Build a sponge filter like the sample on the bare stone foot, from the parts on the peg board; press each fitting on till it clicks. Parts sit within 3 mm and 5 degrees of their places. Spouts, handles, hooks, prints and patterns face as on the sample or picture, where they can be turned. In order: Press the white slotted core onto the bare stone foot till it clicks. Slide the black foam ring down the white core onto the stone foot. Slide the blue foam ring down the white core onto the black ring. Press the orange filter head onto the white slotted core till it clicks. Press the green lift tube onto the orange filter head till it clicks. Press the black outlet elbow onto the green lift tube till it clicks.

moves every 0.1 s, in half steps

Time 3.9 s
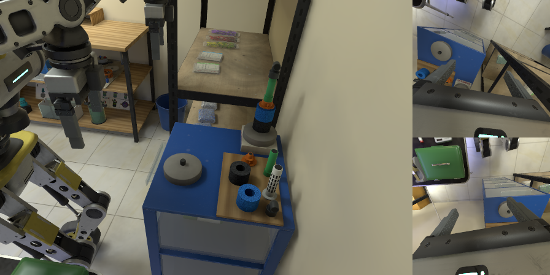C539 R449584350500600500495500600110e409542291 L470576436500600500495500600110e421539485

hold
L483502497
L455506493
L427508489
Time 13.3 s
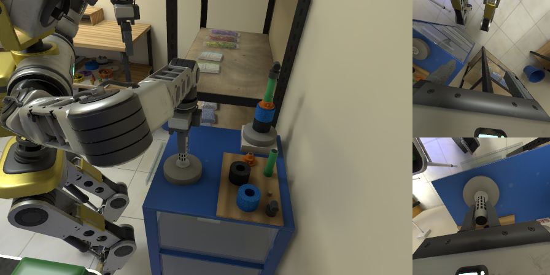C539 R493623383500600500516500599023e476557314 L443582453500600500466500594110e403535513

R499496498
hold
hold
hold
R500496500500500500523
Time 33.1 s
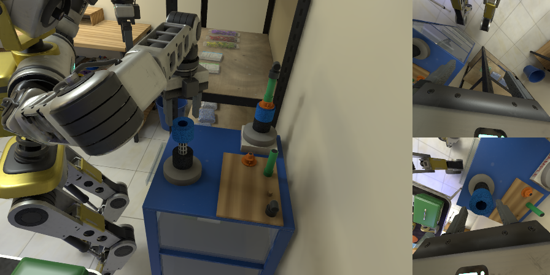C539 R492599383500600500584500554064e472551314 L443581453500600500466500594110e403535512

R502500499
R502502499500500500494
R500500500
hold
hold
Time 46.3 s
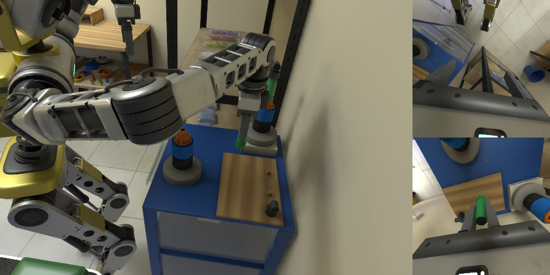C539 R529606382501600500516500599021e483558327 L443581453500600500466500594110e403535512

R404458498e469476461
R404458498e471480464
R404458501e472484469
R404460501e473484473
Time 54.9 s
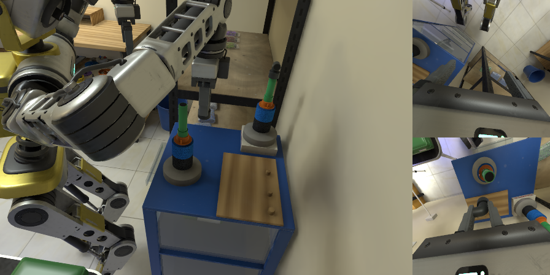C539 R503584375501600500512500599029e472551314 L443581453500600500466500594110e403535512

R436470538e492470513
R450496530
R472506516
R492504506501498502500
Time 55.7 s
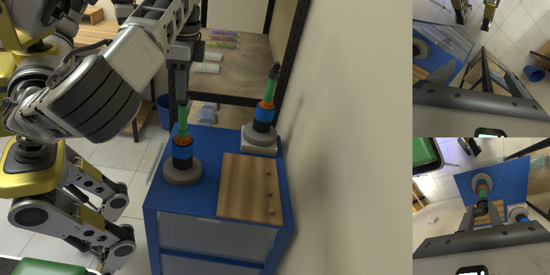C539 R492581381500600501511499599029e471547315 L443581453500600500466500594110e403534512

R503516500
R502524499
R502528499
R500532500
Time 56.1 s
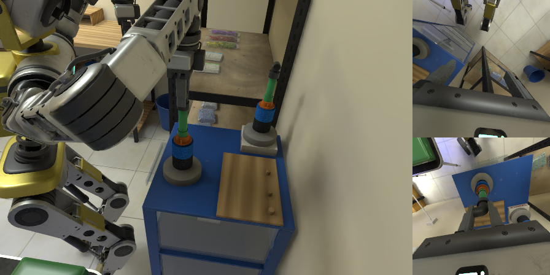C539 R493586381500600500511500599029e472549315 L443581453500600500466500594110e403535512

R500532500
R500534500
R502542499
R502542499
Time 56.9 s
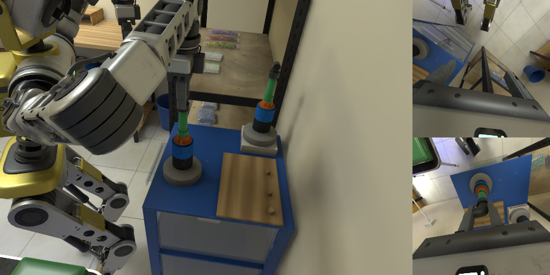C539 R493587381500600502512498599029e472551314 L444582453500600500466500594110e403535513

hold
R499494498
hold
hold
hold
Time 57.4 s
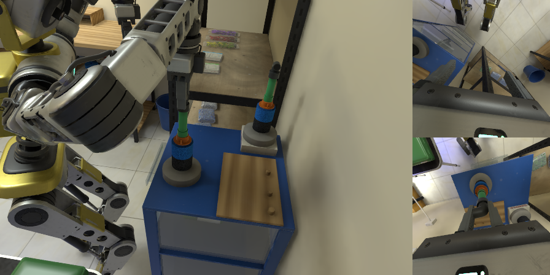C539 R493587381500600501511499599029e472550314 L444581453500600500466500594110e403535512

R500500500
R500502500497500500518
R500504500
hold
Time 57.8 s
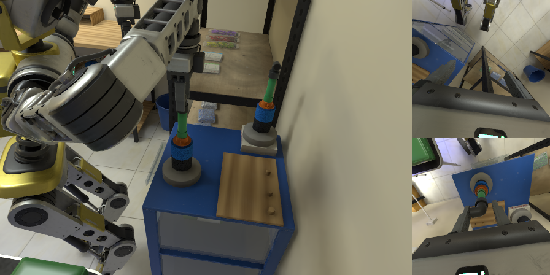C539 R493587381500600500511500599047e472550314 L443581453500600500466500594110e403534512

hold
R500496500
R500470500
R496442501500500500508
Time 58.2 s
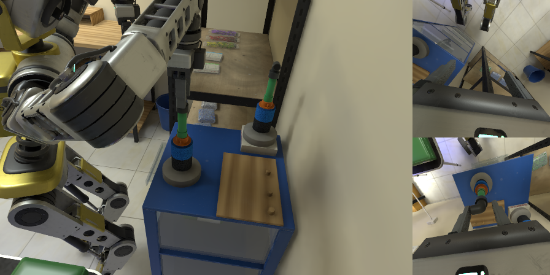C539 R493583381500600500511500599047e472549315 L444581453500600500466500594110e403535512

R481426504
R464428509500500500515e483464515
R451450511e482468509
R448476511e484480502
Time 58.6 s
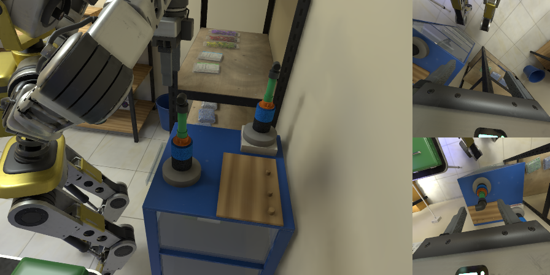C539 R484570383500600500511500599070e469542318 L443581453500600500466500594110e403535512

R466492508
hold
hold
hold
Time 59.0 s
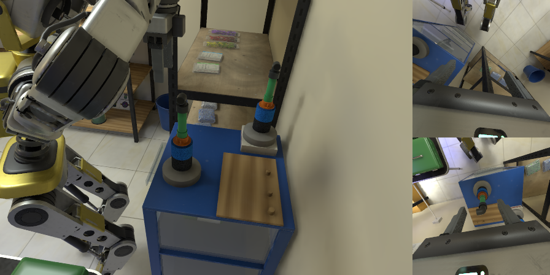C539 R482569384500600500511500599070e468541318 L443581453500600500466500594110e403535512

hold
hold
hold
hold
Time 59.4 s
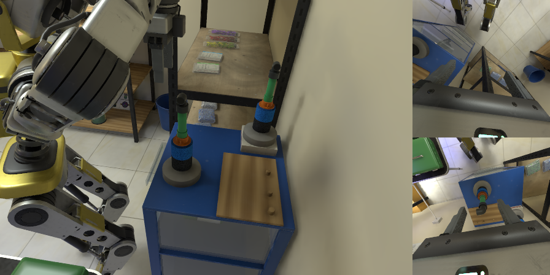C539 R482569384500600500511500599070e468541318 L443581453500600500466500594110e403535512

hold
hold
hold
hold
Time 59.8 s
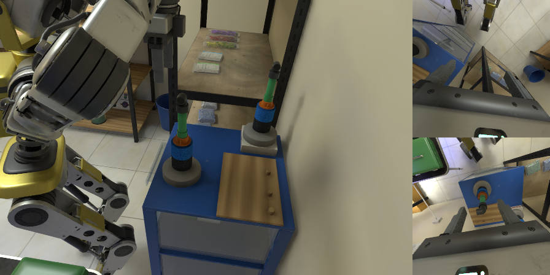C539 R482569384500600500511500599070e468541318 L443581453500600500466500594110e403535512

done
